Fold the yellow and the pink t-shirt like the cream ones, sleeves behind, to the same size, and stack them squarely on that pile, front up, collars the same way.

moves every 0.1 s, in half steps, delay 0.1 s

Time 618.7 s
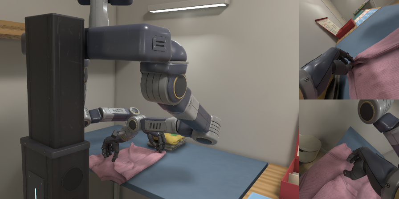C509 R460616528486598510421483559032t515524625i521570625m504570625r487571622l473573609e554562467 L518618564528595488417530546000t519451621i528442626m504449624r488451622l473449610e422571540

L498496498510500516500t497513503i494502498m500493501r500490500l500493500
L500496496508500514500t498520504i497497499m500488502l500491500
L500496496508500516500t497519504i498500499m500491502r500494500l500493500
L498498498510500516500t499514502i499494500m500491501r500493500l501494500e506476520
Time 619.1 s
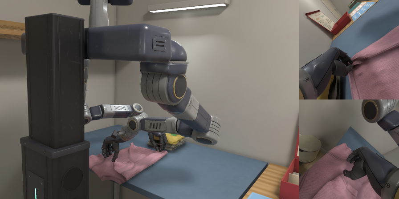C509 R460616527486598510421483559032t515524625i521570625m504570625r487571622l473573609e554562467 L517618564517598495414517547009t516464624i521440625m504440625r488441622l472441610e422568543

L498496496510502516500t500504500i500497500m500497500l500494500
L498496496508502516500t500502500i500496500m500497500r500495500l500494500
L500496496508500516500i501497500m500498500r500496500l499494500
L500496496510500514500t500502500i500497500
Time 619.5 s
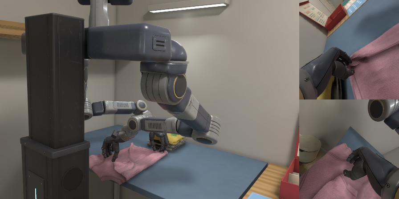C509 R460616527486598510421483559032t515524625i521570625m504570625r487571622l473573609e554562467 L516617564504600501413503549022t515472625i521435625m504435625r488435622l473433610e424563547

L498496498510500514500
L498498498508500516500i500499500
L498496498508500516500
L494496500
